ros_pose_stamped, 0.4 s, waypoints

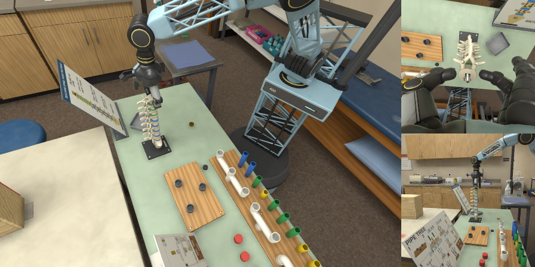R 702 -390 349, 0 0 -100, -35 -94 0, 47, tips 0 -37 159, 30 102 173, 0 34 161, -30 102 173. Base. Camera 1106 129 934, -53 -34 -78, -62 78 8
pose: {position: {x: 0.7023, y: -0.3902, z: 0.3486}, orientation: {x: 0.984, y: -0.180, z: 0.001, w: 0.002}}
gripper: {position: 0.0469}
thumb: {thumb_x: 0.0000, thumb_y: -0.0367, thumb_z: 0.1587}
index: {index_x: 0.0303, index_y: 0.1017, index_z: 0.1727}
middle: {middle_x: 0.0000, middle_y: 0.0335, middle_z: 0.1612}
ring: {ring_x: -0.0303, ring_y: 0.1020, ring_z: 0.1728}
base: {forward: 0.0000, left: 0.0000, turn_left: 0.000}

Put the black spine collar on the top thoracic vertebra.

pose: {position: {x: 0.7025, y: -0.3902, z: 0.3521}, orientation: {x: 0.984, y: -0.176, z: 0.001, w: 0.002}}
gripper: {position: 0.0520}
thumb: {thumb_x: 0.0000, thumb_y: -0.0387, thumb_z: 0.1605}
index: {index_x: 0.0303, index_y: 0.1235, index_z: 0.1577}
middle: {middle_x: 0.0000, middle_y: 0.0365, middle_z: 0.1623}
ring: {ring_x: -0.0303, ring_y: 0.1208, ring_z: 0.1604}
base: {forward: 0.0008, left: -0.0001, turn_left: 0.000}
